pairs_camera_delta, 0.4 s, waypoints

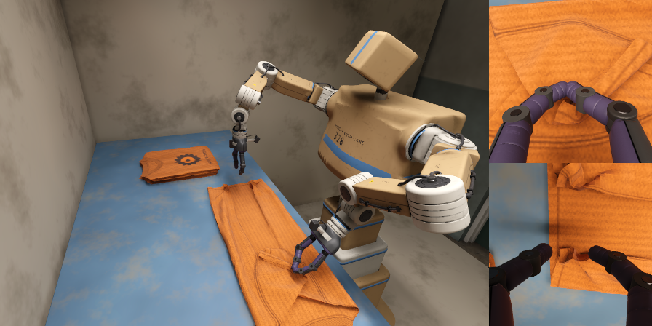R -25 24 1128, -4 88 47, 35 46 -82, 35, tips 0 -26 146, 0 26 147. L 147 293 762, -69 72 11, -34 -46 82, 0, tips 0 2 146, 0 -8 148. Base. Camera 662, 4 -88 -47

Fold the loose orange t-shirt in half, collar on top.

R: position x=+0 y=-1 z=-1 rotation rx=+0.0 ry=+0.0 rz=+0.1 grip=-1 index index_x=+0 index_y=+0 index_z=+0 | L: position x=-25 y=-32 z=-22 rotation rx=+2.7 ry=+4.1 rz=-7.7 thumb thumb_x=+0 thumb_y=+3 thumb_z=+0 index index_x=+0 index_y=+4 index_z=-1 | base forward=+0 left=+0 turn_left=+0.0
